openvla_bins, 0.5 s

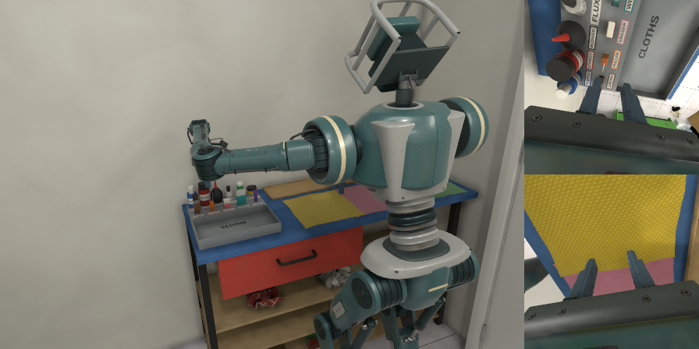R 307 57 1453, 6 93 37, -31 -34 89, 46. L -207 29 1346, 6 93 37, 30 34 -89, 30. Base. Camera 685, -6 -93 -37

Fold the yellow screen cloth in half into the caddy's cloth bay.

129 136 131 128 128 128 107 211 128 125 129 128 129 71 128 128 128
